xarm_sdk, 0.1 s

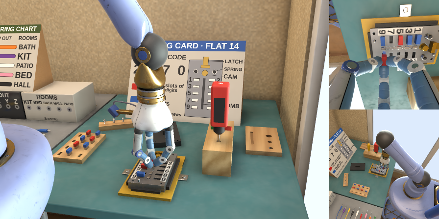R 340 -217 834, 1 3 -100, 84 -54 -1, 4, tips 0 -11 146, 10 6 145, -6 4 144. Base. Camera -249 -402 1197, 90 23 -36, 24 -97 -4
arm.set_servo_cartesian([340.3, -216.9, 834.2, -179.4, -1.5, 57.5])
arm.set_gripper_position(22)
arm.move_thumb(0.0, -11.2, 145.5)
arm.move_index(9.8, 5.7, 145.5)
arm.move_middle(-6.2, 3.5, 144.2)
base.move(0.0, 0.0, 0.0)

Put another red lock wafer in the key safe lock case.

arm.set_servo_cartesian([338.4, -221.6, 823.0, -179.4, -1.5, 59.7])
arm.set_gripper_position(0)
arm.move_thumb(0.0, -1.0, 140.2)
arm.move_index(-1.7, -5.8, 136.5)
arm.move_middle(0.8, 0.0, 140.2)
